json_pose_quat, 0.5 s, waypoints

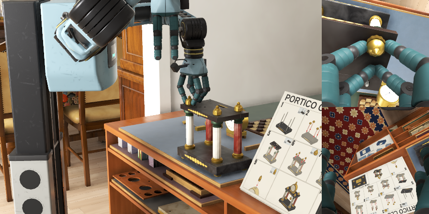R 269 -232 424, 0 0 -100, 0 100 0, 112, tips 19 -66 131, 19 66 131, -19 66 131, -19 -66 131. L 350 176 206, 0 1 -100, -66 75 1, 18, tips 20 18 130, 19 -17 131, -19 -5 130, -19 5 130. Base. Camera 276 -1463 603, -2 97 -25, 100 1 -2
{"right": {"position": [0.269, -0.232, 0.424], "rotation": [0.001, 0.000, -1.000, 0.000], "gripper": 0.112, "thumb": [0.019, -0.066, 0.131], "index": [0.019, 0.066, 0.131], "middle": [-0.019, 0.066, 0.131], "ring": [-0.019, -0.066, 0.131]}, "left": {"position": [0.350, 0.176, 0.206], "rotation": [0.001, -0.351, 0.936, 0.003], "gripper": 0.018, "thumb": [0.020, 0.018, 0.130], "index": [0.019, -0.017, 0.131], "middle": [-0.019, -0.005, 0.130], "ring": [-0.019, 0.005, 0.130]}, "base": [0.000, 0.000, 0.000]}

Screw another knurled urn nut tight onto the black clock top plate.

{"right": {"position": [0.268, -0.231, 0.424]}, "left": {"position": [0.352, 0.172, 0.207], "rotation": [0.001, -0.247, 0.969, 0.000], "gripper": 0.003, "thumb": [0.019, 0.000, 0.123], "index": [0.021, 0.014, 0.115], "middle": [-0.019, 0.020, 0.113], "ring": [-0.019, -0.021, 0.113]}}
